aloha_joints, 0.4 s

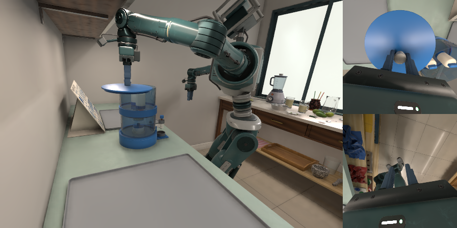R joints 77 80 -92 132 -101 81 72, 316 -308 152, 0 0 -100, -34 -94 0, 29. L joints 119 72 -106 89 -81 102 44, 440 450 336, 0 0 -100, 45 -89 1, 29. Torso joints 432. Base. Camera 112 1017 407, 25 -93 -28, -96 -27 6
[2.081, 1.252, -1.850, 1.555, -1.414, 1.775, 0.761, 0.26, 1.350, 1.398, -1.598, 2.302, -1.763, 1.417, 1.264, 0.27, 0.432, 0.000, 0.000, 0.000]

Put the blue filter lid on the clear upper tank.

[2.078, 1.055, -1.880, 1.614, -1.319, 1.692, 0.988, 0.00, 1.351, 1.399, -1.597, 2.303, -1.762, 1.418, 1.264, 0.27, 0.432, 0.000, 0.000, 0.000]
